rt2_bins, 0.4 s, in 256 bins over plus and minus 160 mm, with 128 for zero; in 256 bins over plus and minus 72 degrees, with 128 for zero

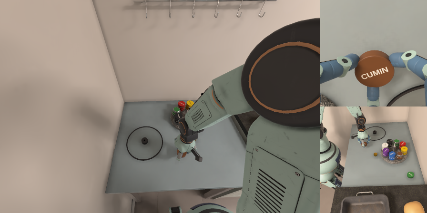R 305 83 54, 0 0 -100, 1 100 0, 44, tips 0 -29 145, 27 15 145, -26 14 145. Base. Camera 50 208 692, 68 -2 -74, -3 -100 0

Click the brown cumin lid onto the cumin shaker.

0 170 87 161 128 128 119 203 128 128 128 128 128 128 128 128 128 128 128 128
